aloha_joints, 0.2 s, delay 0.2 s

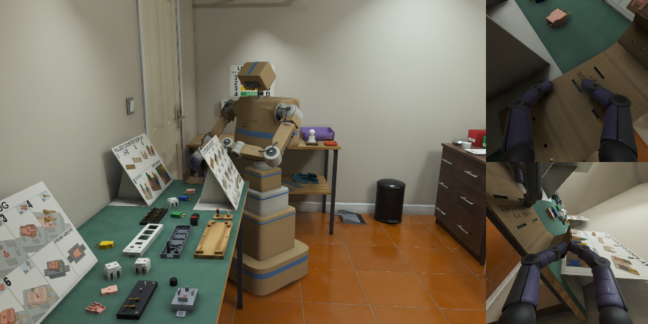R joints 31 20 -52 81 -2 5 62, 543 -11 64, 67 74 0, 35 -32 88, 0, tips 0 -6 145, 0 7 146. L joints 46 16 -66 99 7 -95 161, 516 143 20, 68 20 -70, 28 -96 0, 46, tips 0 32 146, 0 -31 147. Torso joints 416. Base. Camera 1580 1735 587, -61 -75 -24, -78 63 0
[0.797, 0.276, -1.158, 1.734, 0.121, -1.656, 2.814, 0.36, 0.000, 0.032, 0.146, 0.000, -0.031, 0.147, 0.542, 0.343, -0.908, 1.422, -0.029, 0.095, 1.077, 0.00, 0.000, -0.006, 0.145, 0.000, 0.007, 0.146, 0.416, 0.000, 0.000, 0.000]

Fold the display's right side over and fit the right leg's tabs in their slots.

[0.792, 0.274, -1.158, 1.724, 0.121, -1.651, 2.814, 0.41, 0.000, 0.034, 0.147, 0.000, -0.034, 0.147, 0.560, 0.359, -0.996, 1.438, 0.057, 0.085, 0.791, 0.00, 0.000, 0.016, 0.131, 0.000, -0.027, 0.122, 0.415, 0.000, 0.000, 0.000]
